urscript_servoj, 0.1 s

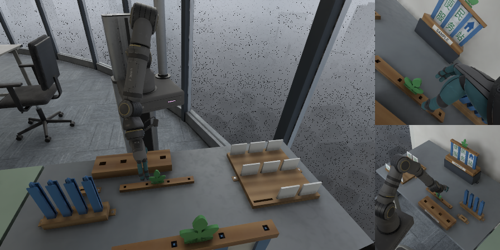R joints -1 40 -24 116 -54 -22 64, 501 -125 96, 3 10 -99, 96 -28 0, 63, tips 13 1 105, 18 77 106, 3 77 105. Torso joints 585. Base. Camera 999 -217 625, -73 38 -57, 45 90 2
servoj([-0.0239, 0.6994, -0.4192, 2.0325, -0.9413, -0.3785, 1.1175])
rq_move(55)
set_thumb([0.013, 0.001, 0.105])
set_index([0.018, 0.077, 0.106])
set_middle([0.003, 0.077, 0.105])
set_torso([0.585])
set_base([0.000, 0.000, 0.0000])

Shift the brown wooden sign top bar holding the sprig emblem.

servoj([-0.0271, 0.7132, -0.4216, 2.0257, -0.9286, -0.3829, 1.1112])
rq_move(60)
set_middle([0.003, 0.074, 0.105])
